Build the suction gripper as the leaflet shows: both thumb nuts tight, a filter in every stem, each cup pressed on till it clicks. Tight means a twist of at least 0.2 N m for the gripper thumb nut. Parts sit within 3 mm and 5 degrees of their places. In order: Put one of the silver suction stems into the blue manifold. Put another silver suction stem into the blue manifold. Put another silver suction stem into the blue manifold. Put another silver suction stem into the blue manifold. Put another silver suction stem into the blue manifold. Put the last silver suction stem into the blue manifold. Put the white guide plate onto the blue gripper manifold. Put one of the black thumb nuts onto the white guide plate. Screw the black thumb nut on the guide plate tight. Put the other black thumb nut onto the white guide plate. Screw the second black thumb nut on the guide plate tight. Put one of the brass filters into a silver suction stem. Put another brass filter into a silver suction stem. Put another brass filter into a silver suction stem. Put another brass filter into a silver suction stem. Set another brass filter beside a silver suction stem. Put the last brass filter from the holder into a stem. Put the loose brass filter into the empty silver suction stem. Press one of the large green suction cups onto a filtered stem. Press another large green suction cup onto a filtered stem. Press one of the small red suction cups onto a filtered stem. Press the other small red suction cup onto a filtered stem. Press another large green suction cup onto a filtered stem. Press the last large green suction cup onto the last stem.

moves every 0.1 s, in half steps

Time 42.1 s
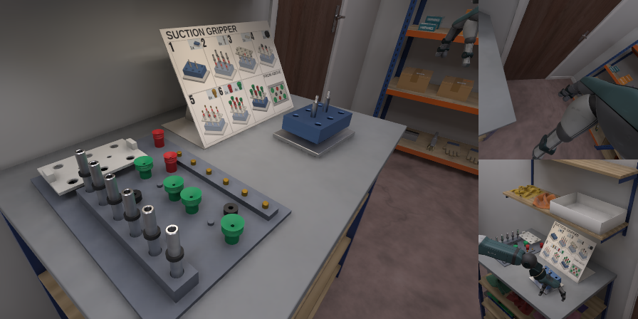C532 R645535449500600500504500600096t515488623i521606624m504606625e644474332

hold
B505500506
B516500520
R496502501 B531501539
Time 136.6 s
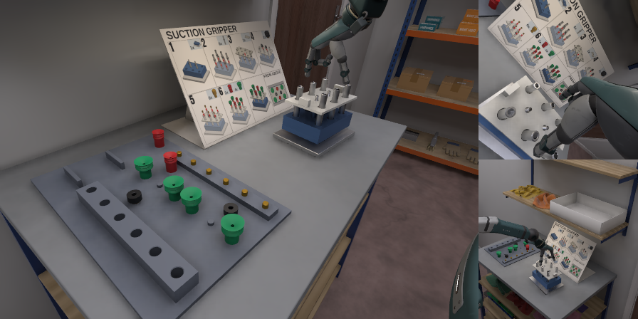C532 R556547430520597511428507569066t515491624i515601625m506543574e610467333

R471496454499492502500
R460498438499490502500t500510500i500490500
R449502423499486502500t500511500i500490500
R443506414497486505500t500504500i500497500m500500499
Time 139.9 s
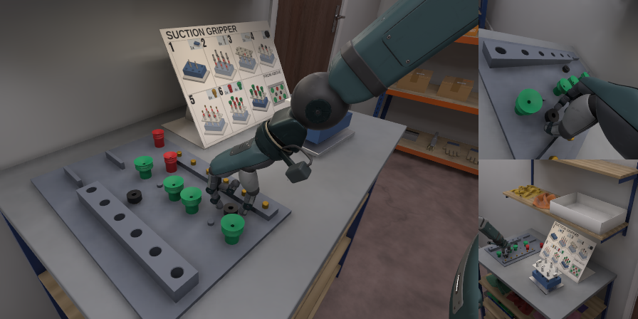C532 R501583343500600500403500526017t515525625i515569626m506543574e592470322

Rt500505500i500494500
R500500500t500505500i500494500
Rt500502499i500497499
Rt500506498i501493498m500500498
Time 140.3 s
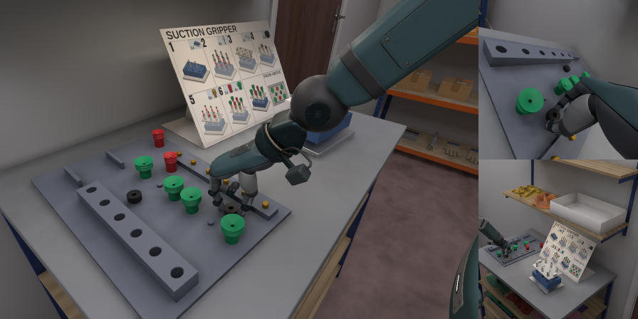C532 R501584343500600500403500526011t515528625i515565626m506543574e591470322

Rt501510497i502490497m500500497
Rt501512497i502489497
Rt501512497i502489497m500500497
R500498500m500500497
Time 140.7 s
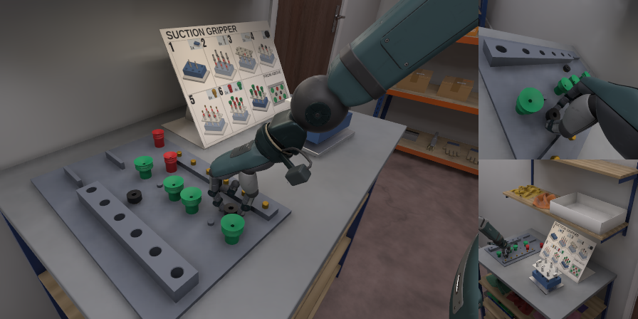C532 R502584343500600500403500526010t515529624i516564626m506544571e591470322

R500492500m500500497
R501484502m500500497
R504476505
R510470514500504500500m500500497
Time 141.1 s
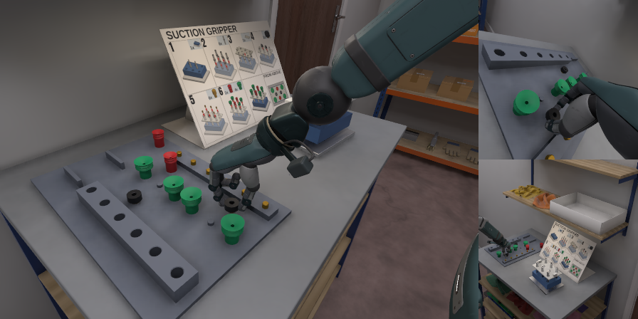C532 R502581343500600500404500526010t515529624i516564626m506544568e593469322

R519464532500508500500
R533464551500514500500m500500497
R544464569500518500500
R552466581500522500500m500501498
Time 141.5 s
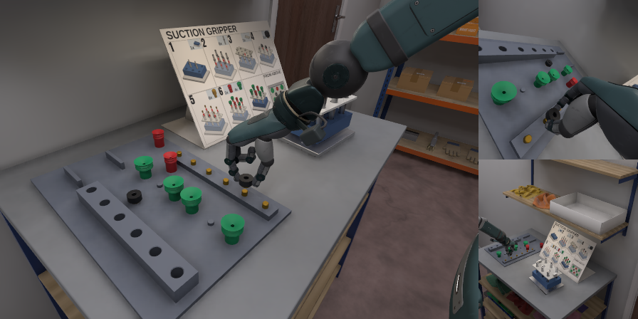C532 R509573354500600500407500537010t515529624i516564626m507544565e601467321

R556464588500524500500
R557464594499526498500
R559464594499526498500
R560464595502526499500
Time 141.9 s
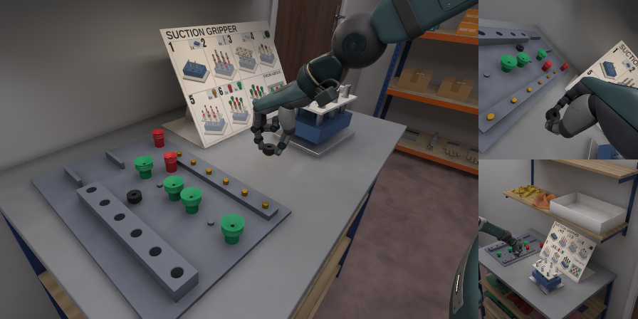C532 R520566372500600499415500553010t515529624i516564626m507545564e609466321

R560460595502526499500
R559458594502526499500
R559456594499526498500
R559456594501524498500
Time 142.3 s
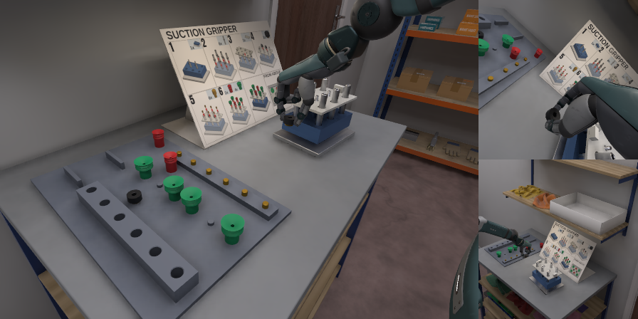C532 R531557389500600499426500568010t515529624i516564626m507545564e614465320

R559456594502524499500
R559460594502524499500
R562464595500524500500
R564470596499524498500
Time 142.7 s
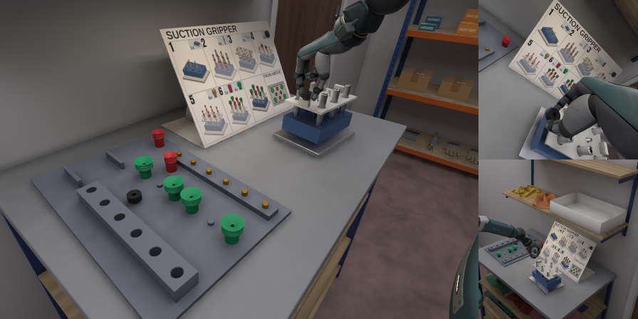C532 R541550405500600500437500578010t515529624i516564626m507545564e614465322

R568478595502524499500
R570486595502524499500
R566494589502522499500
R562502582500520500500
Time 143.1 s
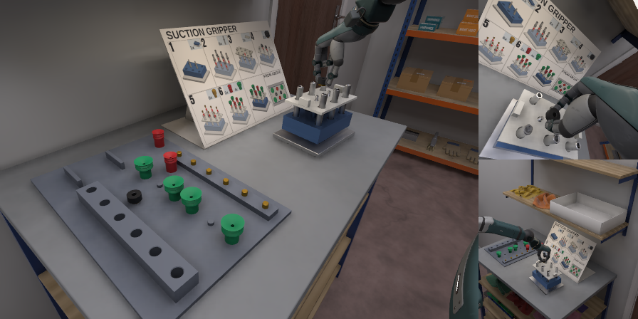C532 R555547425500600500453500588010t515529624i516564626m507545564e613466328

R554510566502516499500
R543516550502512499500
R528518532
R515516517
